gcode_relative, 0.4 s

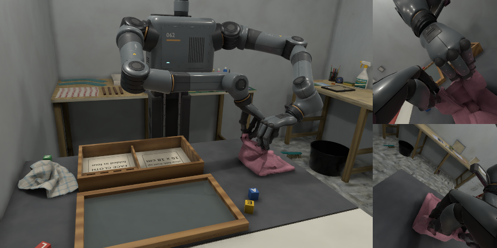R 404 176 127, -2 -13 -99, 12 98 -13, 0, tips 15 35 124, 24 50 125, 6 51 125, -13 48 121. L 507 182 128, 1 -30 -95, 0 95 -30, 1, tips 16 -37 123, 24 -56 125, 6 -54 126, -13 -48 121. Base. Camera 1278 -391 541, -88 31 -36, 32 95 4

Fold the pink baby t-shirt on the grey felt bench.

T1 G91 G1 X-2.1 Y41.1 Z-7.4 A-1.7 B0.2 C-2.3 S0.0
T2 G91 G1 X-1.1 Y41.6 Z-6.8 A-4.3 B0.2 C0.1 S0.0
